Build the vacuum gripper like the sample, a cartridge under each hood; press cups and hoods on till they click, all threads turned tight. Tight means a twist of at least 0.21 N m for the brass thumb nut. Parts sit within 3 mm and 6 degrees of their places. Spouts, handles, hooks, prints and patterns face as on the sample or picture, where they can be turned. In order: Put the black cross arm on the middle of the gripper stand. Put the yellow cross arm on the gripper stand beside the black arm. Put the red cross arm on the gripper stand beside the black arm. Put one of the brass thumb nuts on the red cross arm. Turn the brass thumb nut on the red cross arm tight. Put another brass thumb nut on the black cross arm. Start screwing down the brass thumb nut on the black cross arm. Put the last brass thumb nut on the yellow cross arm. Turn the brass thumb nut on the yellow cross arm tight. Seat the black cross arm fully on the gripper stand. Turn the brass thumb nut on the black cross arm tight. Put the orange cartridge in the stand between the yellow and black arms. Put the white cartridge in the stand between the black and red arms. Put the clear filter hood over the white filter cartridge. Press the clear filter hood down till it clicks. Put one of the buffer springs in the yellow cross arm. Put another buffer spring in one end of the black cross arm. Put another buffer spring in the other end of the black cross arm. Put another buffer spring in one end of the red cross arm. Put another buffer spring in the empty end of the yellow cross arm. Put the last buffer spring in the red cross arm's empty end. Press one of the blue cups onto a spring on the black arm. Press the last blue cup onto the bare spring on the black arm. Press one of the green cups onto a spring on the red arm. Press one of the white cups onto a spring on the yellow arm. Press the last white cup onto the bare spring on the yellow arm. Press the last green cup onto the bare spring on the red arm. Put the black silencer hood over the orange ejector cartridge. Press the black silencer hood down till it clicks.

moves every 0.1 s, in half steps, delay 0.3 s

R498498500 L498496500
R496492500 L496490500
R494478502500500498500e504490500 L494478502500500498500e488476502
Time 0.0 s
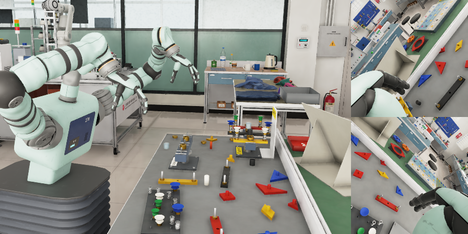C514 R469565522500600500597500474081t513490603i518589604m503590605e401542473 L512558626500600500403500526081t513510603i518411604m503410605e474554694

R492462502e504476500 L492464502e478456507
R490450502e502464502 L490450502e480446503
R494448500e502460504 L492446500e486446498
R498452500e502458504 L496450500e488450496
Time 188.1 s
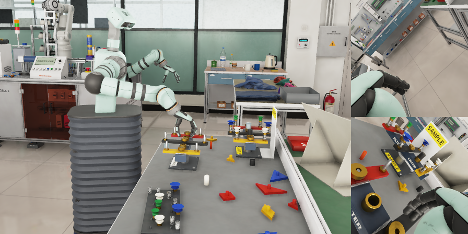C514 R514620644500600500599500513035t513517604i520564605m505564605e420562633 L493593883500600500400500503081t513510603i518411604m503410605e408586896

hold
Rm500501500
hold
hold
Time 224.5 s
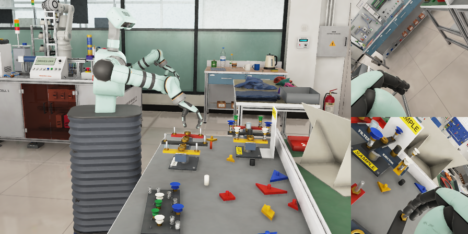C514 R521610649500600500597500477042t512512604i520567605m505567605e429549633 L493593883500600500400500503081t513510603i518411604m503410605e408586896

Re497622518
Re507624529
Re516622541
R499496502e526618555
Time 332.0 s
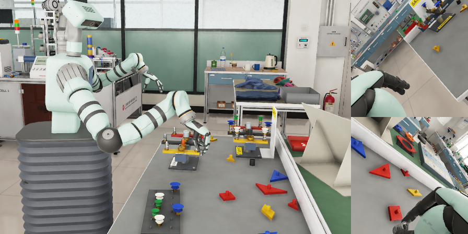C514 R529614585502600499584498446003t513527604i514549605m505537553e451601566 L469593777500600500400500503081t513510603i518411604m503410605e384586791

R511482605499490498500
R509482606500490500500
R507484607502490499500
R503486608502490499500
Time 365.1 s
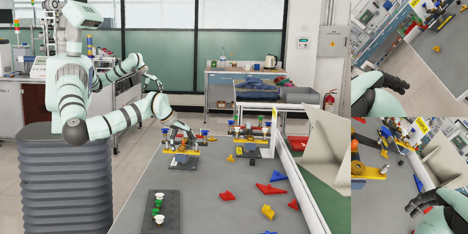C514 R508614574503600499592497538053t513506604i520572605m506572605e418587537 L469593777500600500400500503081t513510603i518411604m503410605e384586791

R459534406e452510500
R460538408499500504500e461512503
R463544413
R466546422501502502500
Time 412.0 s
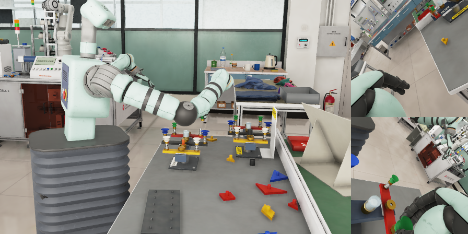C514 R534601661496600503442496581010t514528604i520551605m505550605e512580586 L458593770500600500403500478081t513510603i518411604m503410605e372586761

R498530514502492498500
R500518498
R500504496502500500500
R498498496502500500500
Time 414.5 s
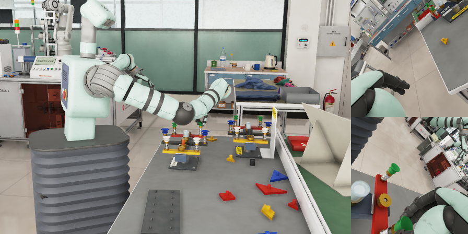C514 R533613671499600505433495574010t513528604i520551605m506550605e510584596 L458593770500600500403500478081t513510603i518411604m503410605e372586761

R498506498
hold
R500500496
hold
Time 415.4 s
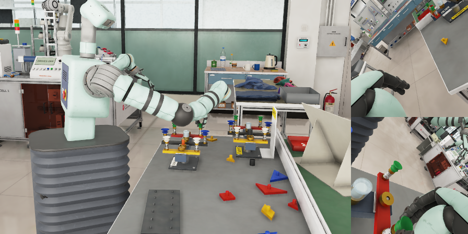C514 R533615671499600506433495574010t513528604i520551604m506550605e509585596 L458593770500600500403500478081t513510603i518411604m503410605e372586761

R500520498
R500524498t503524490m501490495
Rt503522491i498491497m502492496
Rt502516494i498493498m502495498
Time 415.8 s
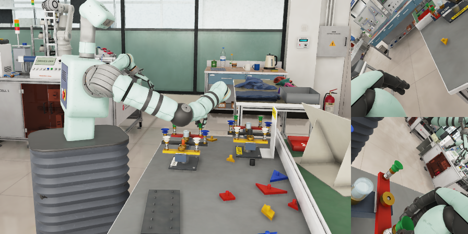C514 R533615671499600506433495574008t512528604i520550604m503547604e509586597 L458593769500600500403500478081t513510603i518411604m503410605e372586761

Rt501511497i499496499m501497499
Rt500506499i499498500m501499500
Rt500505499m501500500
hold
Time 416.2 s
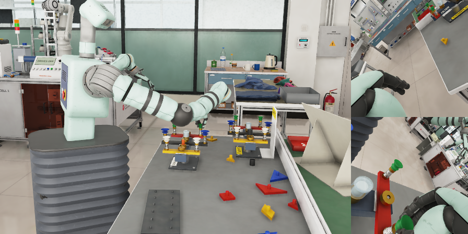C514 R533615671499600506433495574009t513528604i520551605m504547604e509586597 L458593770500600500403500478081t513510603i518411604m503410605e372586761

R498518496t500505499i500498499
R498494496t500502499i500499499m500499500
R496478494t500499500i500501500m499500500
R496480496t500498500i500501500m499501500
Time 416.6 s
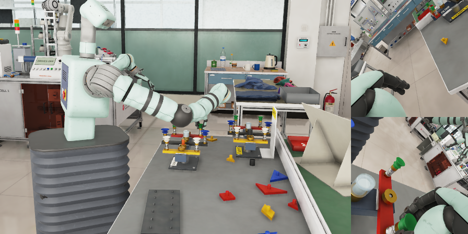C514 R533618671499600505433495574010t513527604i520551605m505548604e508587597 L458593770500600500403500478081t513510603i518411604m503410605e372586761

Rt500498500i500502500m499501499
Rt500498500i500502500m500501499
R500494496t500495500i500506500m500507500
R500480496t500489500i500511500m500514500
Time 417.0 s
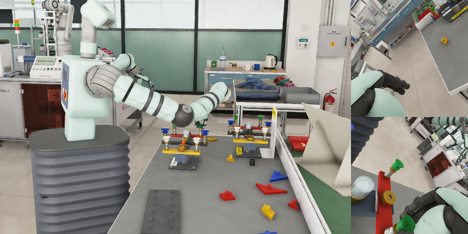C514 R533616671499600505433495574015t513524604i520553605m504551605e509586596 L458593770500600500403500478081t513510603i518411604m503410605e372586761

R500464496500502500500i500510500m501513501
R504458494502514500500
R512458490506526502500i500503500e501500480
R519466483506532504500
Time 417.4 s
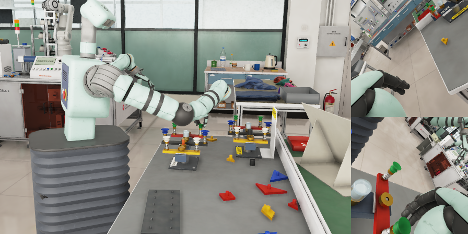C514 R533612671499600505433495574033t513516604i520562605m504562605e510584596 L458593770500600500403500478081t513510603i518411604m503410605e372586761

R527476477506534504500m500501500
R533482475506534504500
R535488475506534506500
R537492475506534506500
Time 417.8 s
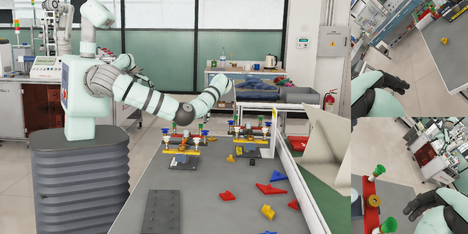C514 R537604668499600510452491587040t513513604i520565605m505565605e510584590 L458593770500600500403500478081t513510603i518411604m503410605e372586761

R537496475506534504500
R535498475506534504500
R535498473504534506500
R535500473504534506500
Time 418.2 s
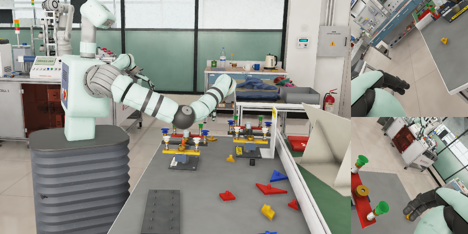C514 R546603663498599514477485596040t513513604i520565605m505566605e509585583 L458593770500600500403500478081t513510603i518411604m503410605e372586761

R535502475506532506500
R537504475506532506500
R537502475504534508500
R533504475504534508500
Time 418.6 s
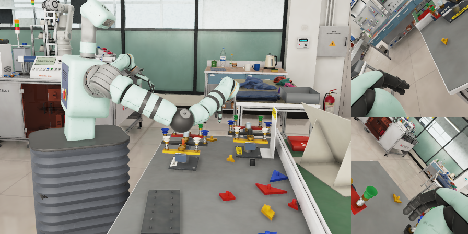C514 R554603658497598519503481598040t513513604i520565605m505566605e508587578 L458593770500600500403500478081t513510603i518411604m503410605e372586761

R533504475506534508500
R535504475506532508500
R535506475504532508500
R533506475504532508500
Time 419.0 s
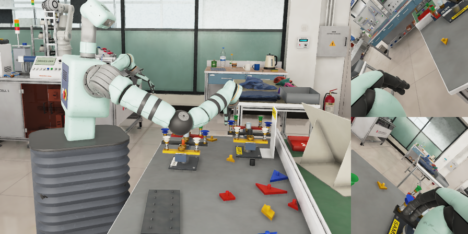C514 R562605653496597524529478593040t513513604i520565605m505566605e507588574 L458593770500600500403500478081t513510603i518411604m503410605e372586761

R531506477504530508500
R521504483502522506500
R512500490502514502500
R506498494
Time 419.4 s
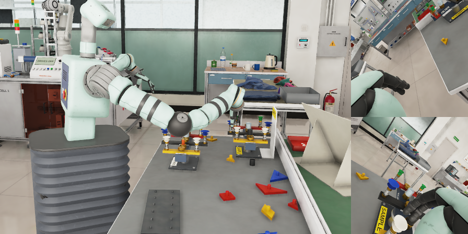C514 R569606649496596527549478584040t513513604i520565605m505566605e506589573 L458593770500600500403500478081t513510603i518411604m503410605e372586761

R502498498500502500500
R498498498
hold
hold
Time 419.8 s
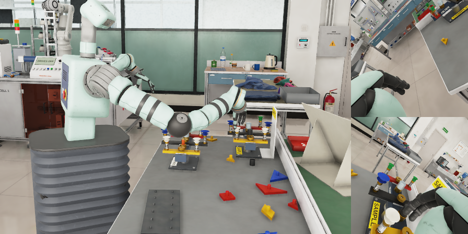C514 R572607647497596529557478579040t513513604i520565605m505566605e506589572 L458593770500600500403500478081t513510603i518411604m503410605e372586761

Rt500498501i499504501m500496498
Rt500491501i497512501m499483489
Rt500483500i495519500m499476476
Rt500480498i495519498m500476464
Rt500484498i495513498m501486469
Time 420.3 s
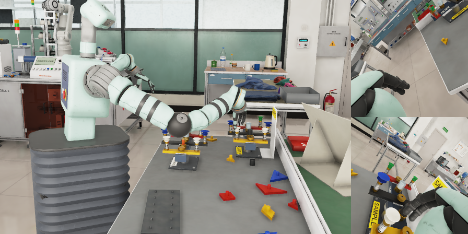C514 R572607647497596529557478579041t513512605i520567606m505564604e506589572 L458593770500600500403500478081t513510603i518411604m503410605e372586761

Rm501495480
hold
Rm500500497
hold
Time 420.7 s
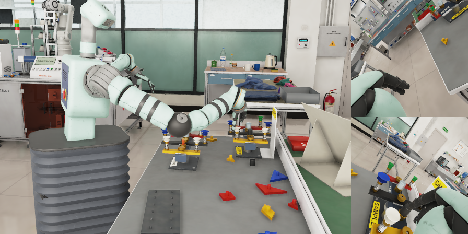C514 R572607647497596529557478579056t513493604i515587605m505538571e506589572 L458593770500600500403500478081t513510603i518411604m503410605e372586761

hold
Re506486492
R498496500e513468478
R498496500e515456473
Re515452475
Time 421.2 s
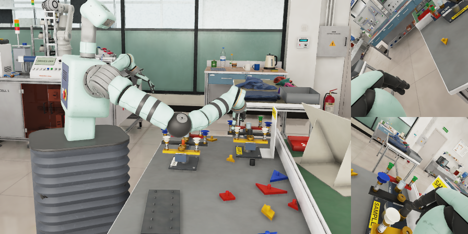C514 R572607647496596529557478579060t513489603i513587605m505537563e506588571 L458593770500600500403500478081t513510603i518411604m503410605e372586761

Re513450480
Re510464488
hold
R498498498
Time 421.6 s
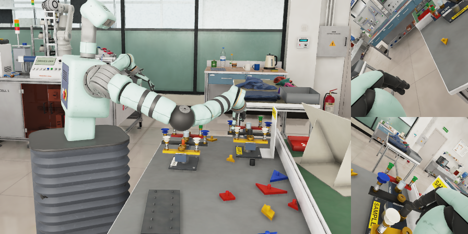C514 R572607647497596528557479579060t513489603i513587605m505537563e510577565 L458593770500600500403500478081t513510603i518411604m503410605e372586761

hold
hold
R506504494502504502500t500501501i500498501
R516514487502512504500t500507501i500493501
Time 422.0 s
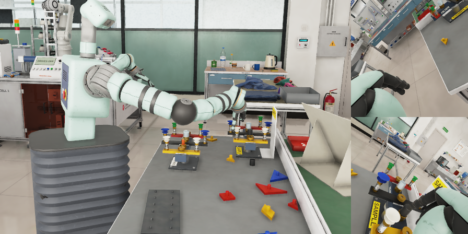C514 R572607647497596529557478579060t513489603i513587605m505537563e510575564 L458593770500600500403500478081t513510603i518411604m503410605e372586761

R527530479502520508500t500511501i500488501
R537542475504526510500t500513501i500488500
R539550473504530510500i500490500
R537552475504532510500t500507499i500490499
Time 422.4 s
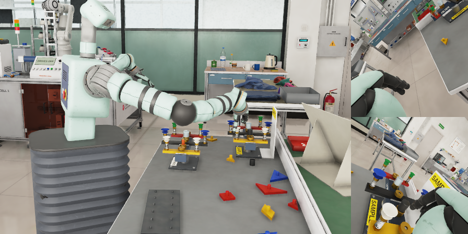C514 R576611645496595530565480574052t513494604i513580606m505537563e510577565 L458593770500600500403500478081t513510603i518411604m503410605e372586761

R533554477504532510500t500504498i500496500
R529558479504530510500t500507499i500496500
R523560483504530512500t500502500i500496500m500500499
R516556487504528510500t501510500i501487499m500500498
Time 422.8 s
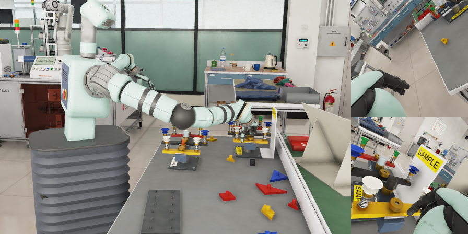C514 R584623640495594535581484556035t513505605i513568605m505537563e509581568 L458593769500600500403500478081t513510603i518411604m503410605e372586761

R508542492502520506500t500503500i500499500m500500499
R502526496500512504500t500506500i500496500
R500510498500506502500t499501500i499505500m500500501
hold
